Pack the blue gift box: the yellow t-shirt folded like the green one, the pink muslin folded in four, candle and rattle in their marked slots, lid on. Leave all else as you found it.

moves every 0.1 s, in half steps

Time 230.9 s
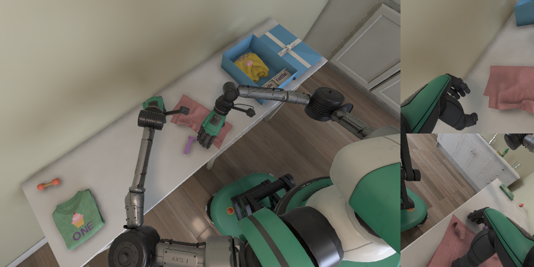C570 R515683317498600498446498416096t515491623i521605624m504606625r487606622l472604602e608637331 L461665334499600504524504403046t515484625i521423626m504422625r487422622l473420609e461622224

hold
hold
hold
hold
hold
Rt502501501m499501501
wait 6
Rm500499500
hold
hold
hold
hold
Rm501499500
hold
hold
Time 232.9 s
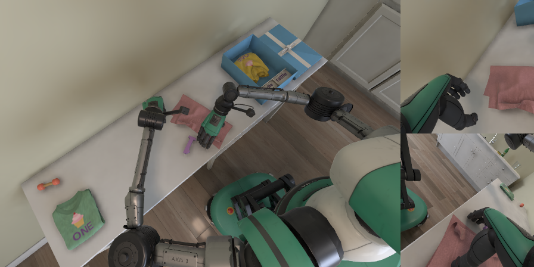C570 R514683317499600499446498416096t516491623i521605624m504607625r487606622l472604602e608637331 L461665334499600504524504403046t515484625i521423626m504422625r487422622l473420609e461622224

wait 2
Rm500499501
Rt501504501i500497501m500495501r500496500l501497502
R502504501496500501500t501501500i500499500m500498501r500499500l500499501
R503502503492502502500t501504501i500497501m500494501r500498500l500498501
R503502505491502504500t501503500i500499500m500496500l500499500
R506500507487500507500t501505502i500498501r500497500l500499501
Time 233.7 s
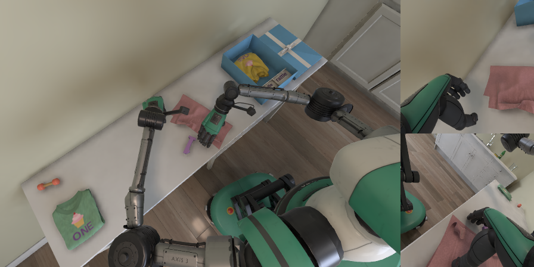C570 R515683317496600495446494416094t516492623i521602625m504601626r487603622l472601604e608638330 L461665334499600504524504403046t515484625i521423626m504422625r487422622l473420609e461622224

R506502507487500507500i500498500l500498501
R506506509487500507500t500506502r500500499l500502499
R506508509491500504500t500503501i500499500m500501500r500496500l500499501
R506510509493500504500t500506501i500499501m500499500r500495500l500496502
R506510509t500501499i500496500m500497499r500497500l500501500
